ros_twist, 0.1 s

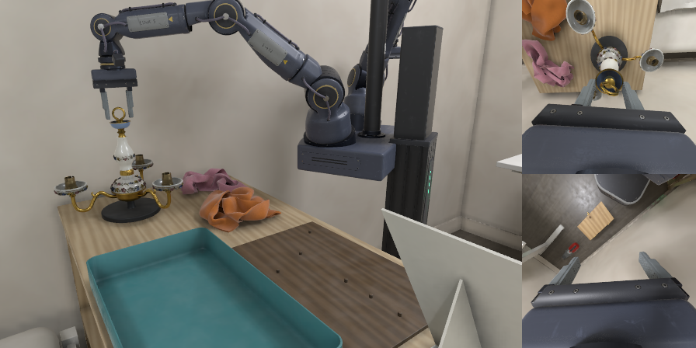R 43 -439 346, 0 0 -100, 87 50 0, 110. L 518 560 294, 0 0 -100, 53 85 0, 50. Base. Camera -373 1233 430, 51 -81 -29, -85 -53 -2

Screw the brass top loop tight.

right_twist: {linear: {x: 0.000, y: 0.000, z: 0.000}, angular: {x: 0.00, y: 0.00, z: 0.00}}
right_gripper: {position: 0.110}
left_twist: {linear: {x: -0.006, y: 0.000, z: 0.000}, angular: {x: 0.00, y: 0.00, z: 2.09}}
left_gripper: {position: 0.050}
cmd_vel: {linear: {x: 0.000, y: 0.000}, angular: {z: 0.00}}
